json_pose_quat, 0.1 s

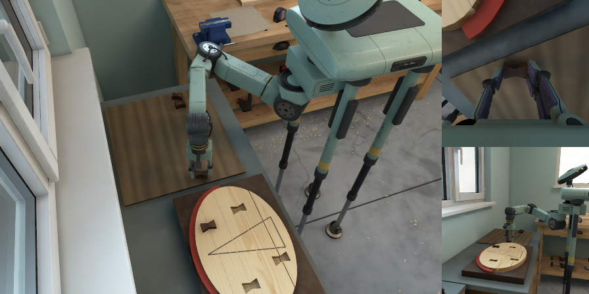R 610 103 49, -1 0 -100, 95 -33 -1, 45. Base. Camera 777 874 1097, -20 -62 -76, -96 29 1
{"arm": {"position": [0.610, 0.103, 0.049], "rotation": [0.004, -0.814, -0.581, 0.002], "gripper": 0.045}, "base": [0.000, 0.000, 0.000]}

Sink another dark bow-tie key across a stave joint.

{"arm": {"position": [0.610, 0.105, 0.087], "gripper": 0.035}}
